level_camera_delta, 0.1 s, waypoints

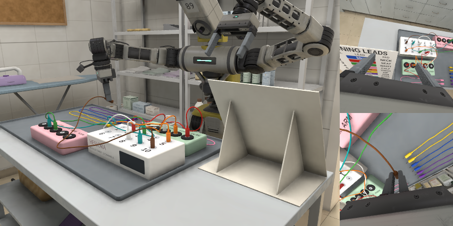R -256 241 1167, 11 99 4, -36 0 93, 12. L 157 49 862, -47 79 -39, -64 0 77, 110. Base. Camera 388, 0 26 97, 100 2 0

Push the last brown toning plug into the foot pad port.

R518487488495494514488 L500500500500500500500 B500500500
